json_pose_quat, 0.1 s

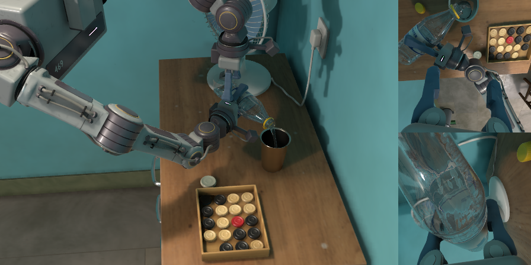R 444 156 133, 25 97 -1, 2 -2 -100, 60. L 445 30 270, 0 0 -100, 4 -100 0, 72. Base. Camera 648 -805 896, -24 70 -67, 95 31 -2
{"right": {"position": [0.444, 0.156, 0.133], "rotation": [0.697, -0.706, 0.082, -0.096], "gripper": 0.060}, "left": {"position": [0.445, 0.030, 0.270], "rotation": [0.001, -1.000, -0.022, -0.001], "gripper": 0.072}, "base": [0.000, 0.000, 0.000]}

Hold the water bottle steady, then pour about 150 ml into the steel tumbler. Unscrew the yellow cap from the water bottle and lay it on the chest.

{"right": {"position": [0.444, 0.156, 0.134], "rotation": [0.697, -0.706, 0.085, -0.093], "gripper": 0.055}}
